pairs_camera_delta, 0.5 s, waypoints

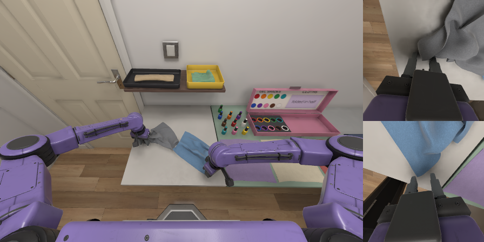R 149 259 615, 0 65 76, 82 -44 37, 36. L -231 135 757, 0 65 76, 99 10 -9, 35. Base. Head 0 50. Camera 678, 0 -64 -77

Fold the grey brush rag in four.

R: position x=+0 y=+0 z=+0 rotation rx=+0.3 ry=+0.0 rz=+0.0 | L: position x=+0 y=+0 z=+0 grip=-5 | base forward=+0 left=+0 turn_left=+0.0
